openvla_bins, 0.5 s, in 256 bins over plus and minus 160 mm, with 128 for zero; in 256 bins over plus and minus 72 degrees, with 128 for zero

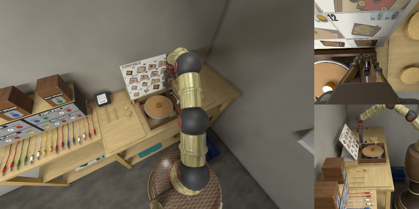R 106 -172 1077, 0 60 80, 89 -36 27, 21. Base. Camera 900, 0 -59 -81

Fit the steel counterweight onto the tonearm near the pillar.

130 131 126 128 128 128 22 128 128 128
